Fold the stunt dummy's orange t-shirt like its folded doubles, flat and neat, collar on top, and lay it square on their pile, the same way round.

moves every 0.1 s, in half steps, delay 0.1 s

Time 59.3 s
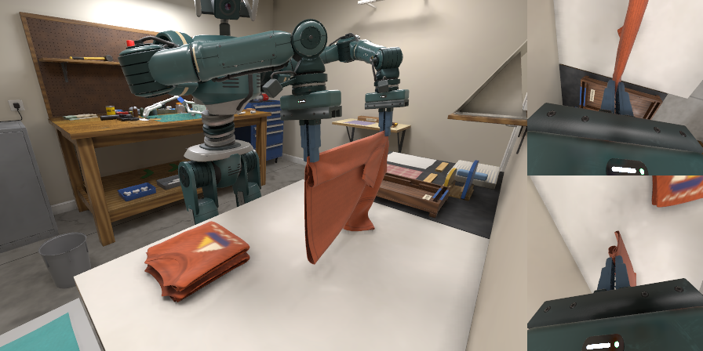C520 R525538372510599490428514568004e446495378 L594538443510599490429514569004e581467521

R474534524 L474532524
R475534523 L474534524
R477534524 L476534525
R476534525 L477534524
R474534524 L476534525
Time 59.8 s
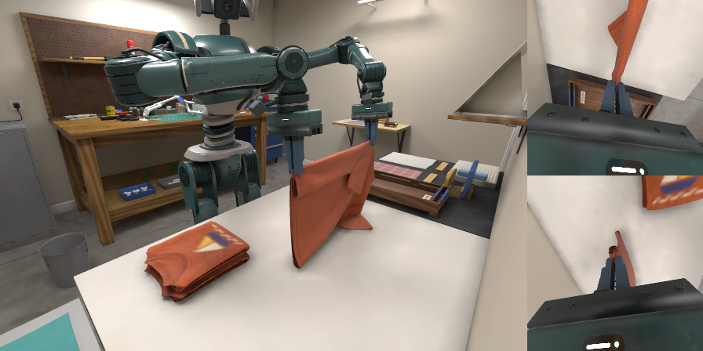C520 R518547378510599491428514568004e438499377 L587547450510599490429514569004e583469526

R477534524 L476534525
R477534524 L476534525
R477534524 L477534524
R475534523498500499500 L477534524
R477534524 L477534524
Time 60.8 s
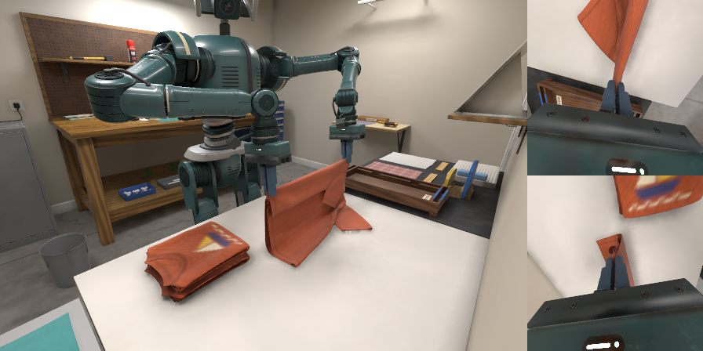C520 R505566391511599490428515568004e427507378 L573566462510599489429515569004e585476533

R478536522 L477534524
R478534522498500499500 L477534524
R475534523 L477534524e502526508
R477534524 L477536524e502540513
R477534524e484510504 L477534524498500499500
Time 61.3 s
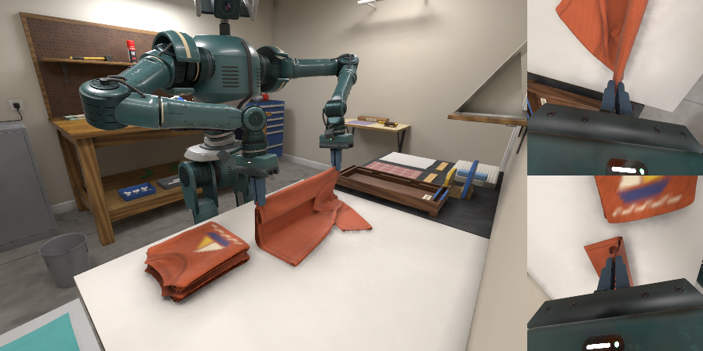C520 R499575397511599489428515568004e422511379 L567575468510599489429515569004e585483535

R475534523e485506505 L478532522
R477532524 L477532524
R476534525500500500500 L476534525
R478530522498500496500 L477530524499500497500e499534513
R475530523496500495500 L477528524496500495500e497544521
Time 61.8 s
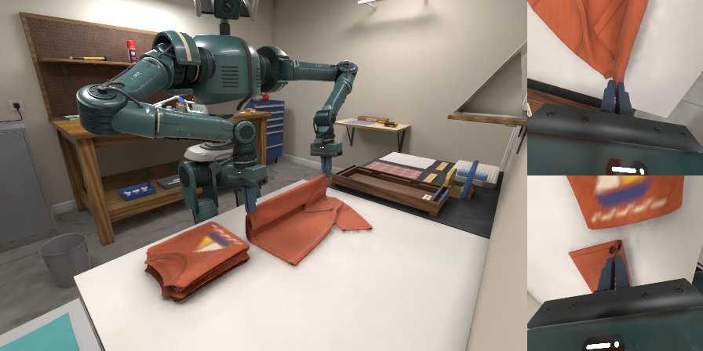C520 R492584403512599489428516568004e418514381 L561584475511599489429516568004e585489537

R475530523496502495500 L476530525496500495500e496540519
R477528524496500495500 L477530524496500495500e497530512
R477528524495500497500 L477528524496500495500e496526507
R476528525495500497500 L477528524496500495500e496526507
R477526524496500495500 L477526524496500495500e496524507
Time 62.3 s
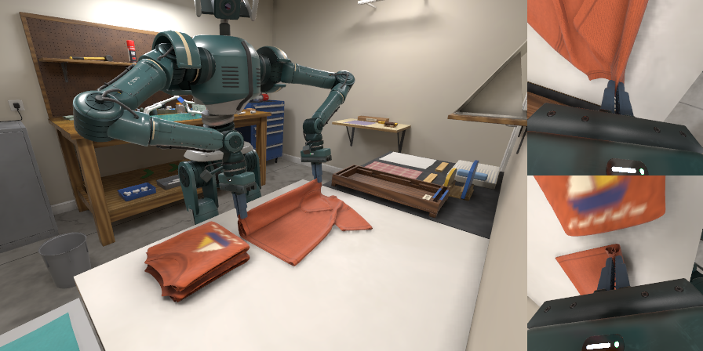C520 R485592410516598485429522567004e413517383 L554592481515598485430521568004e584499541

R478524522496500495500 L478524522496500495500
R479524520496500495500 L479522520495500497500e493530517
R480520518 L481520521495500497500e490534524
R484516516497500498500 L484516519498500496500e491530520
R485514514497500498500 L485514514498500496500e494522510
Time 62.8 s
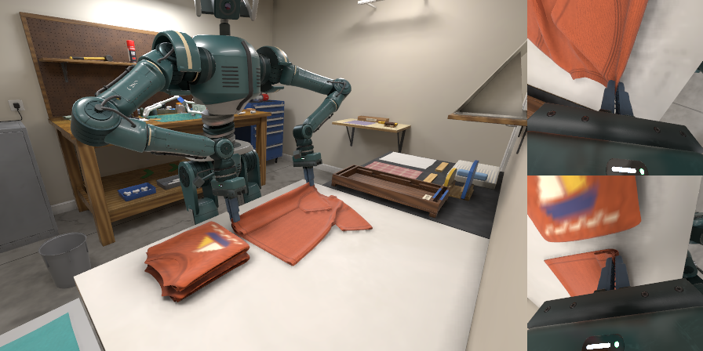C520 R480598415519596482430526567004e410521386 L548598487519596481430526567004e583507544

R487514513 L487514513
R488512512498500499500 L488512512498500499500
R490508508 L492508509498500499500
R491506507498500499500 L493506508
R496504502 L495504504498500499500
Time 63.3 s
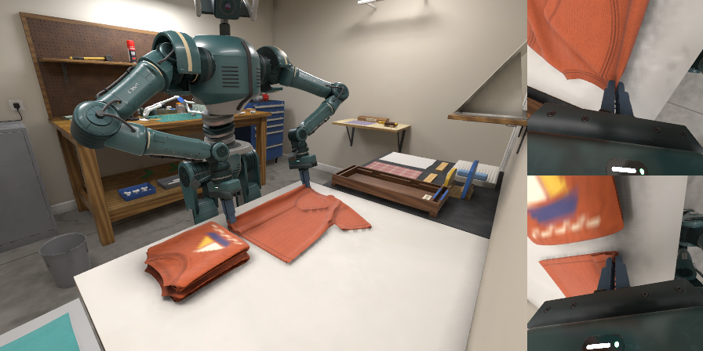C520 R477601418521596480430529566004e408523387 L545601490520596480431529566004e581511546

R499504502
L499502502
hold
hold
hold
R498500499498500499508 L500500500501500498510
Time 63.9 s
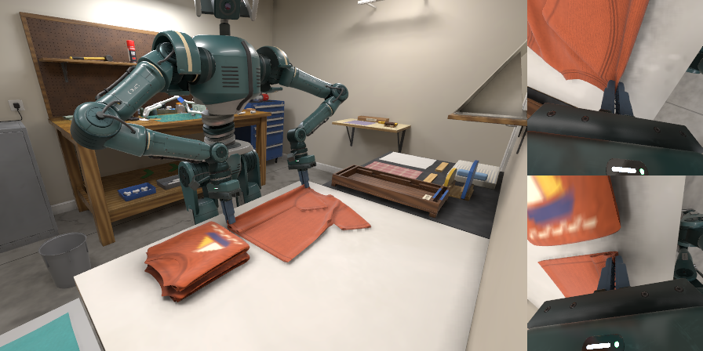C520 R476602419521596480431529566004e408523388 L544602490521596479431529566004e581512546

L500500500501500498508
L500500500500500500500
hold
R502500501500500500514 L500500500500500500514
hold
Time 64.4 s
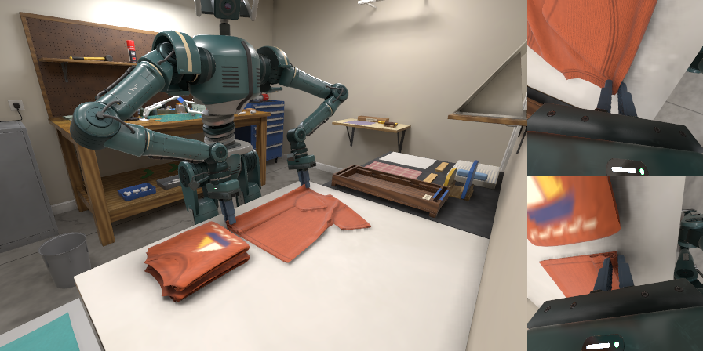C520 R476602419522595479431530566012e407523388 L545602490521596479431529566012e581512546

R500500500
hold
R500500500500500500514 L500500500500500500514
hold
hold
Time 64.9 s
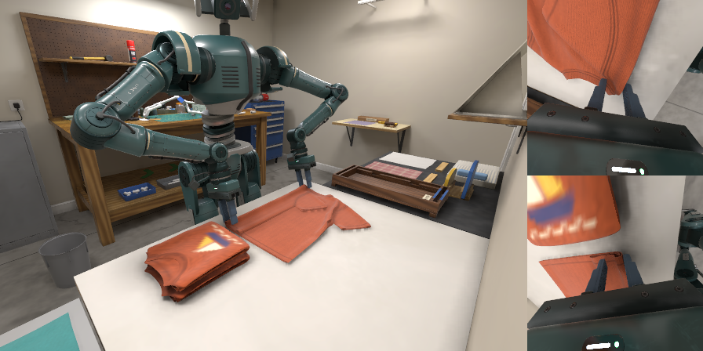C520 R476602419522595479431530566035e408523388 L544602490521596479431529566035e581512546

hold
R500498500500500500506 L500498500500500500506
R500496500 L500496500
R500494500 L500494500
R500490500 L500490500
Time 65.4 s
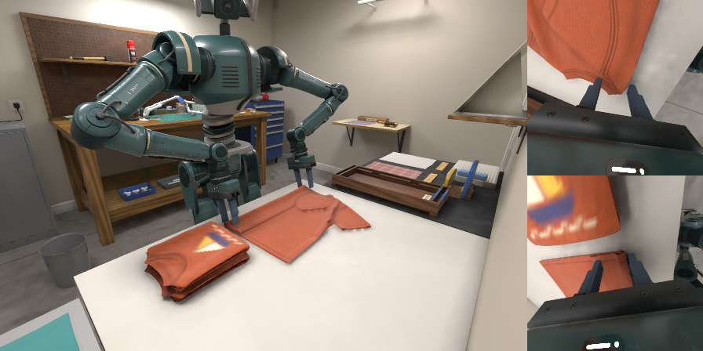C520 R476602419522595479431530566046e408523388 L544602490521596479431529566046e581512546

R500488500502500501500 L501488498
R500488500 L501488498502500501500
R501486498502500501500 L504482498502500504500
R504480498503500502500 L505474496504500505500
R506470494506500506500 L507466492508500507500
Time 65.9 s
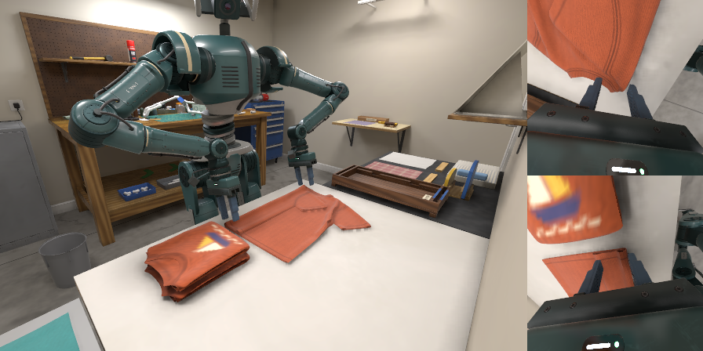C520 R476599419521596480431529566046e407522387 L545598490520596480431528566046e581510547

R507464492507500509500 L512458488509500508500
R507470492506502506500 L511464490508500507500
R504484498 L505482496
R500496500 L501496498502500501500
hold
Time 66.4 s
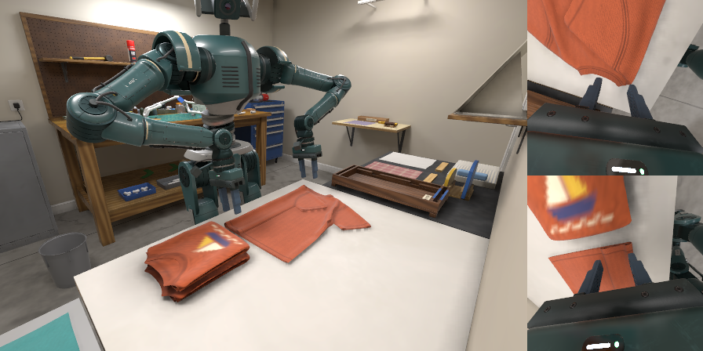C520 R478591417516597485430522568046e408518385 L547590488515598486429520568046e583503547

hold
hold
R509488493504500505500 L508492491502500504500e504482489
R518478485508498510500 L518482478506500506497e507474483
R524478479507498509500 L524480463506500506500
